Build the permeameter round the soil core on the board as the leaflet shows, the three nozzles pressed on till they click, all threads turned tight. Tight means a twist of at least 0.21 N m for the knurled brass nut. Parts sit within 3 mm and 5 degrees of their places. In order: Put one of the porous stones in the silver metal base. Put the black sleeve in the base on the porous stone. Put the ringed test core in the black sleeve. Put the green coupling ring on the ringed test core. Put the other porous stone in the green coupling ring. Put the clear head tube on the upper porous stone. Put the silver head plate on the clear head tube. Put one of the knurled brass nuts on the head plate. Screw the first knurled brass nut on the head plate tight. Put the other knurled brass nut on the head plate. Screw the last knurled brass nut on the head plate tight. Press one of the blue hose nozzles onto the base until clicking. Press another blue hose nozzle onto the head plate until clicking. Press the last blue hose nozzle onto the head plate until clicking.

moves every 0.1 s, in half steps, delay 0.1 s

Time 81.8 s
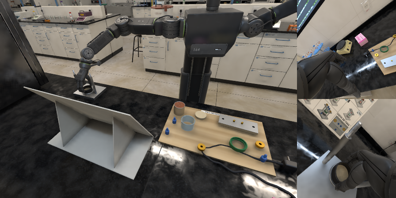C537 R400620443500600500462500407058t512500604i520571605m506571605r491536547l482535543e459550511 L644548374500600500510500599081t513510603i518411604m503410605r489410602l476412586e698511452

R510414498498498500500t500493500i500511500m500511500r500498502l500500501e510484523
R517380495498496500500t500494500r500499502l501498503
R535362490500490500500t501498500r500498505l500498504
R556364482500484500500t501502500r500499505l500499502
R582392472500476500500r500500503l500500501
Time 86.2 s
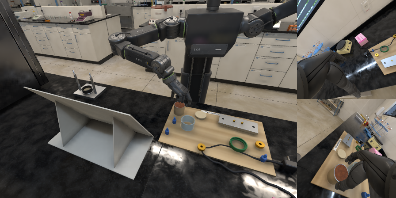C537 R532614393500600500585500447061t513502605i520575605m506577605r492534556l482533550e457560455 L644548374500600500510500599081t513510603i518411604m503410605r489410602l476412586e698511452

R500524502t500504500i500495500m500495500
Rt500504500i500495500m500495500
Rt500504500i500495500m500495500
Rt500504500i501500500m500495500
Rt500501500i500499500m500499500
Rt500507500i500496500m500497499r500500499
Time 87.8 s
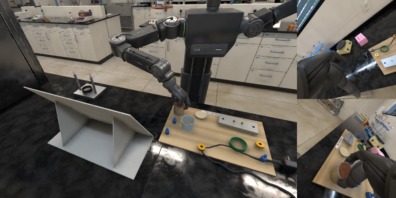C537 R532619393500600500585500447047t512510605i520569605m505569605r492534550l482534545e458562454 L644548374500600500510500599081t513510603i518411604m503410605r489410602l476412586e698511452

R475442506500508500500
R445416511500516500500r500501499l500501499
R407406516500526500500
R376406523500534500500
R354414525500542500500
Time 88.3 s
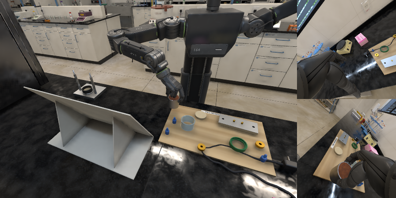C537 R522606394500600500579500439047t513510605i520569605m505569605r492534548l482535543e455557462 L644548374500600500510500599081t513510603i518411604m503410605r489410602l476412586e699511452

R343422529500546500500r500501499
R338424528500550500500
R338426528502552500500
R339428530502552500500e508476596
R339430532500554500500e512484585
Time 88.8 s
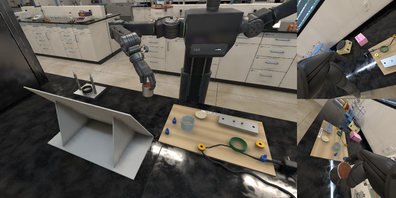C537 R491591399501600500555500417047t513510605i520568605m505569605r492535547l482535543e452548486 L644548374500600500510500599081t513510603i518411604m503410605r489410602l476412586e698511452

R338434540500554502500e515488577
R338440548500556502500e517494574
R338448560500558502500
R339456570500560500500
R343464581500558500500
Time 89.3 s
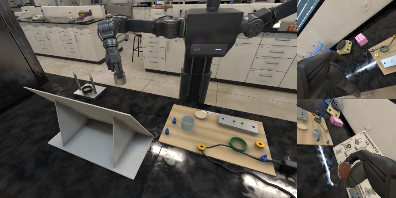C537 R459579408501600500521500402047t513510605i520568605m505569605r492535547l482535543e455546502 L644548374500600500510500599081t513510603i518411604m503410605r489410602l476412586e698511452

R347472589500558502500
R348478595500556502500
R350482599502552502500
R355484600500546502500e516500532
R358484597500540502500
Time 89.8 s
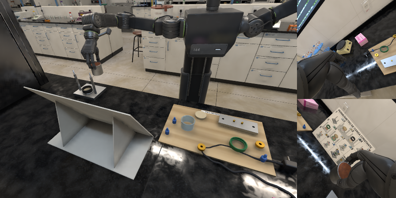C537 R429575425501600500483500401047t513510605i520568605m505569605r492535547l482535543e460543514 L644548374500600500510500599081t513510603i518411604m503410605r489410602l476412586e698511452

R371498589500532502500
R389524576502524502500
R413564561502518502500
R435604546500512502500
R457628534500508502500
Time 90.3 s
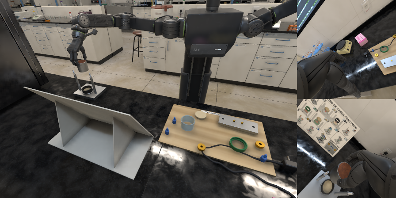C537 R405579440501600500465500406047t513510605i520568605m505569605r492535547l482535543e461545516 L644548374500600500510500599081t513510603i518411604m503410605r489410602l476412586e698511452

R473632523500506502500
R486614515
R495586507
R501554504
R503528504
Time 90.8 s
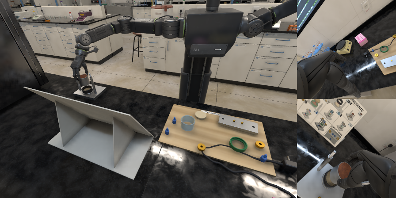C537 R400602444501600500462500407047t513509605i520568605m505569605r492535547l482535543e461549516 L643548374500600500510500599081t513510603i518411604m503410605r489410602l476412586e698511452

hold
R502500502
hold
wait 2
Rt502519497i498489498m501491498r499501499
R504494501
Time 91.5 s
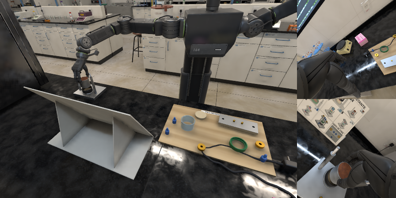C537 R400605444501600500462500407047t513509605i520568605m505569605r492535547l482535543e461549516 L644548374500600500510500599081t513510603i518411604m503410605r489410602l476412586e698511452

hold
hold
hold
R500508502
R500518502
R500528502
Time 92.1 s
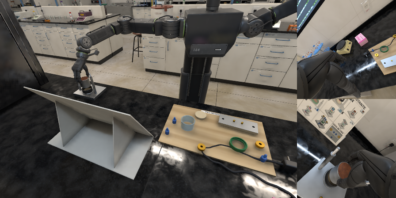C537 R401605444501600500462500407047t513509605i519568605m506569605r491536547l482535543e461549516 L644548374500600500510500599081t513510603i518411604m503410605r489410602l476412586e698511452

R501530504
R501530504
R503526504
R502518502
hold
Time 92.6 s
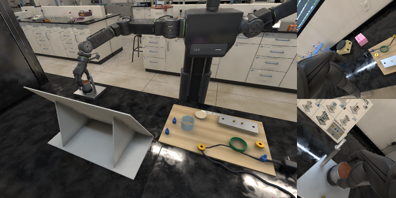C537 R400611444501600500462500407047t513509605i519568605m506569605r491536547l482535543e460551515 L644548374500600500510500599081t513510603i518411604m503410605r489410602l476412586e698511452

hold
hold
R502498502
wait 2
R502496502t500510500i499495500m500496500
R502494502t500499500i500499500m500499500
Ri500501500m500501500
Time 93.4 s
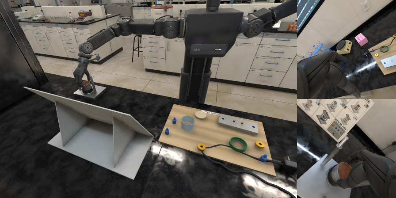C537 R400613444501600500462500407048t513509605i519569605m506569605r491536547l482535543e460551514 L644548374500600500510500599081t513510603i518411604m503410605r489410602l476412586e698511452

R502492502t500499500i500502500m500502500
R502474502t500499500i500502500m500502500
R506450499t500498500i500503500m500503500
R513410496t500493500i500508500m500508500r500499503l500500502
R526380487500498500500t500490500i500511500m500511500l500499503e509478517
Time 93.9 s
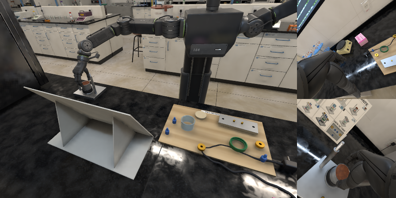C537 R401608444501600500462500407054t513505605i519572605m506572605r491536547l482535543e460550515 L644548374500600500510500599081t513510603i518411604m503410605r489410602l476412586e698511452

R547372478500494500500i500509500r500498506l501498505e509478517
R571384464500492500500r500500503
R599422449500488500500r500500503l500500502
R623458434500486500500l500500501
R641492423500484500500r500500502l500500501
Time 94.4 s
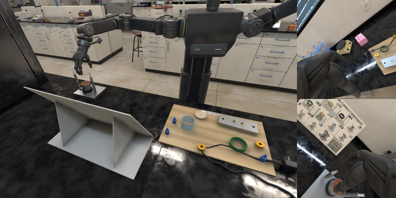C537 R412587437500600500466500406074t513496605i520582605m506582605r491535553l482533548e462545519 L644548374500600500510500599081t513510603i518411604m503410605r489410602l476412586e698511452

R652510417500482500500
R658522414500482498500l501500501e488498478
R660526414500480498500
R660526414498480498500r500499501
R660526414498480498500l500500501
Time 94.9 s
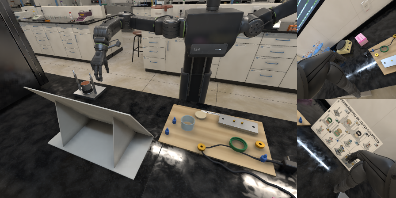C537 R442589420499600501478501403074t513496605i520582605m506582605r491535554l482533549e462543517 L644548374500600500510500599081t513510603i518411604m503410605r489410602l476412586e698511452

R660528414498480498500
R660526414500480498500
R658528416500480498500
R658526416500480498500
R656526417498478498500
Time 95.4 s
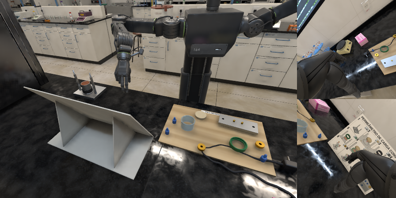C537 R473595403499600501491501400074t513496605i520582605m506582605r491534555l482533550e455545500 L644548374500600500510500599081t513510603i518411604m503410605r489410602l476412586e698511452

R656524415498478498500
R656526417498480498500
R658526416498480498500e520542330
R658524416498480500500
R656524417498480500500
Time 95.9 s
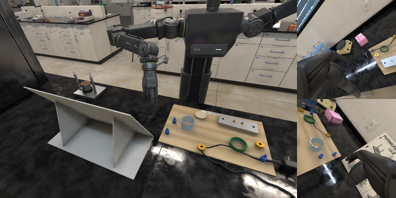C537 R504601385500600501505500400074t513496605i520582605m506582605r491534555l482533550e453553470 L644548374500600500510500599081t513510603i518411604m503410605r489410602l476412586e698511452

R656524417498480500500
R656526417498480500500
R656526415498482500500e597532354
R656526415498484500500e607528366
R654524415498484498500e621524376
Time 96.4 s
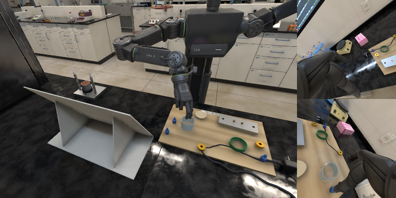C537 R535606368500600501518501402074t513496605i520582605m506582605r491534555l482533550e466561437 L644548374500600500510500599081t513510603i518411604m503410605r489410602l476412586e698511452

R654526417498486498500e629522389
R654526417498488498500
R650526418498490500500
R635524424498490500500
R617522435
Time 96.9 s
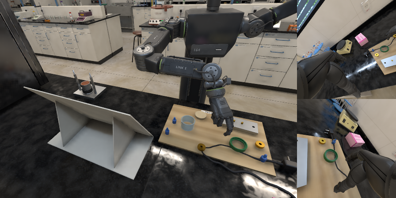C537 R566611350500600501527501404074t513496605i520582605m506582605r491534555l482533550e492565415 L644548374500600500510500599081t513510603i518411604m503410605r489410602l476412586e698511453

R587520451
R561516465496496499500
R531512480
R513506492
hold
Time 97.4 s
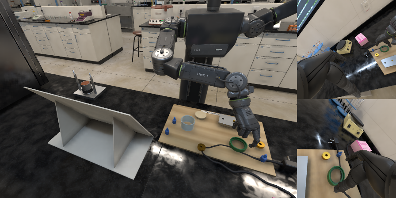C537 R581615342500600500530500405074t513496605i520582605m506582605r491534555l482533550e511568408 L644548374500600500510500599081t513510603i518411604m503410605r489410602l476412586e698511453

hold
hold
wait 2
R494500503
R492500503
hold
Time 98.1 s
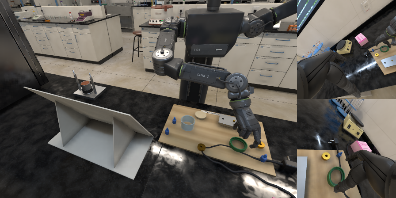C537 R582615341500600500530500405074t513496605i520582605m506582605r491534555l482533550e512568408 L644548374500600500510500599081t513510603i518411604m503410605r489410602l476412586e698511453

hold
hold
R494510503
R492522503e502504500
R490542504
